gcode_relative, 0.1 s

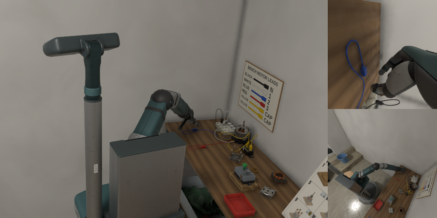R 545 -610 51, -6 -76 -64, 100 -8 0, 15, tips 15 26 124, 15 67 126, 7 43 74. Base. Camera -994 433 943, 81 -43 -40, -44 -89 7

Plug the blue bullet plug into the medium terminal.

G91 G1 X2.0 Y2.0 Z-9.1 A0.0 B0.0 C0.0 S14.5
